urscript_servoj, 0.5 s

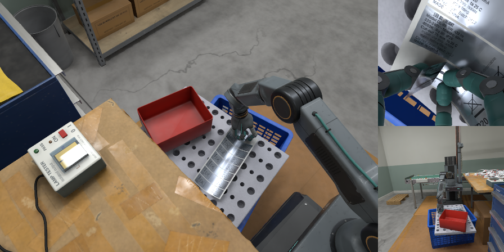R joints 13 75 69 -27 62 -36, 571 -157 406, -31 -7 -95, 93 21 -31, 13, tips 0 -22 146, 8 7 145, -7 9 144. Torso joints 240. Camera 313 415 1470, 38 -34 -86, -68 -73 0
servoj([0.2317, 1.3083, 1.1972, -0.4695, 1.0900, -0.6221])
rq_move(231)
set_thumb([0.000, -0.022, 0.146])
set_index([0.008, 0.007, 0.145])
set_middle([-0.007, 0.009, 0.144])
set_torso([0.240])

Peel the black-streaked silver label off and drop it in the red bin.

servoj([0.2324, 1.3045, 1.1992, -0.4714, 1.0947, -0.6254])
rq_move(242)
set_thumb([0.000, -0.014, 0.147])
set_index([0.008, 0.005, 0.147])
set_middle([-0.009, 0.005, 0.146])
